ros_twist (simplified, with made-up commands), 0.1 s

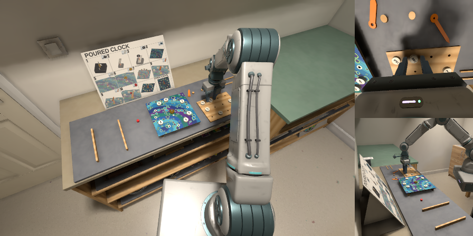R 628 16 42, -1 -1 -100, 48 -87 0, 34. Base. Camera -2 156 696, 59 4 -80, 7 -100 0

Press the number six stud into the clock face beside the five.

twist: {linear: {x: 0.001, y: 0.000, z: -0.006}, angular: {x: 0.00, y: 0.00, z: 0.00}}
gripper: {position: 0.034}
cmd_vel: {linear: {x: 0.000, y: 0.000}, angular: {z: 0.00}}
